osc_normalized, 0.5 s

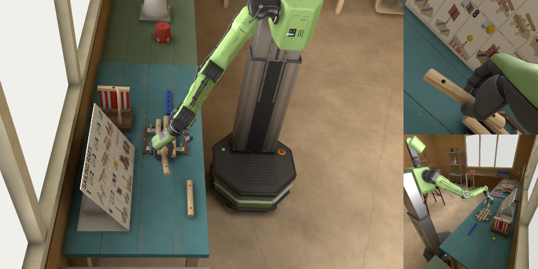R 548 -540 93, -7 12 -99, 21 -97 -13, 19, tips 15 29 124, 23 63 125, 6 62 125, -10 42 56. Base. Camera 1740 -525 1482, -69 7 -72, 2 100 8

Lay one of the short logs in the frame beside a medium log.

[-0.013, 0.001, 0.012, 0.004, -0.012, 0.001, 0.92, 0.000, 0.000, 0.000, 0.000, 0.000, 0.000, 0.000, 0.000, 0.000, 0.000, 0.000, 0.000, -0.543, 0.039, -0.235]
